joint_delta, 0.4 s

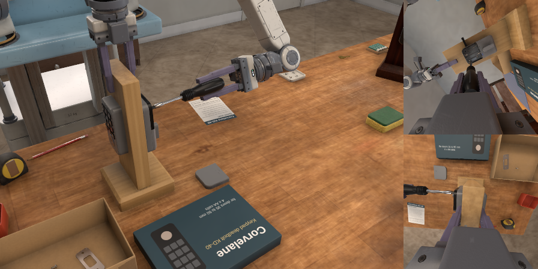R joints -24 30 88 0 62 25, 711 8 284, 1 0 -100, 0 -100 0, 35. L joints 30 68 79 65 103 99, 729 193 225, 3 -100 -3, 36 4 -93, 29. Torso joints 726. Camera 1365 -194 649, -69 41 -60, 52 86 -1

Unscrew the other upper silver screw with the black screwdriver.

R498506503502496499490 L498512485512522505490
